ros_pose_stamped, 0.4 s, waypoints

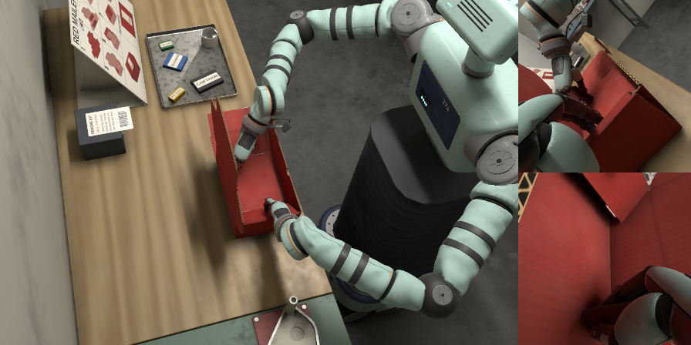R 572 -98 15, 25 -17 -95, 63 78 2, 0, tips 9 37 102, 17 46 104, 4 48 103. L 530 122 57, 9 -12 -99, -1 99 -13, 66, tips 13 -3 104, 17 -82 105, 3 -82 105. Base. Camera 798 652 1216, -20 -50 -85, -96 28 6
right_pose: {position: {x: 0.5720, y: -0.0984, z: 0.0152}, orientation: {x: 0.330, y: 0.931, z: -0.041, w: 0.149}}
right_gripper: {position: 0.0000}
right_thumb: {thumb_x: 0.0086, thumb_y: 0.0375, thumb_z: 0.1019}
right_index: {index_x: 0.0166, index_y: 0.0460, index_z: 0.1039}
right_middle: {middle_x: 0.0039, middle_y: 0.0478, middle_z: 0.1026}
left_pose: {position: {x: 0.5302, y: 0.1216, z: 0.0566}, orientation: {x: -0.009, y: 0.997, z: -0.063, w: 0.046}}
left_gripper: {position: 0.0660}
left_thumb: {thumb_x: 0.0125, thumb_y: -0.0033, thumb_z: 0.1043}
left_index: {index_x: 0.0174, index_y: -0.0819, index_z: 0.1048}
left_middle: {middle_x: 0.0031, middle_y: -0.0819, middle_z: 0.1048}
base: {forward: 0.0000, left: 0.0000, turn_left: 0.000}

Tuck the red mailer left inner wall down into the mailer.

right_pose: {position: {x: 0.5728, y: -0.0994, z: 0.0018}, orientation: {x: 0.328, y: 0.933, z: -0.047, w: 0.143}}
right_thumb: {thumb_x: 0.0171, thumb_y: 0.0634, thumb_z: 0.0867}
right_index: {index_x: 0.0168, index_y: 0.0274, index_z: 0.0939}
right_middle: {middle_x: 0.0040, middle_y: 0.0434, middle_z: 0.1010}
left_pose: {position: {x: 0.5333, y: 0.1069, z: 0.0531}, orientation: {x: 0.001, y: 0.995, z: -0.046, w: 0.088}}
left_gripper: {position: 0.0582}
left_thumb: {thumb_x: 0.0128, thumb_y: -0.0115, thumb_z: 0.1043}
left_index: {index_x: 0.0172, index_y: -0.0814, index_z: 0.1050}
left_middle: {middle_x: 0.0031, middle_y: -0.0812, middle_z: 0.1049}
base: {forward: -0.0001, left: 0.0001, turn_left: 0.000}
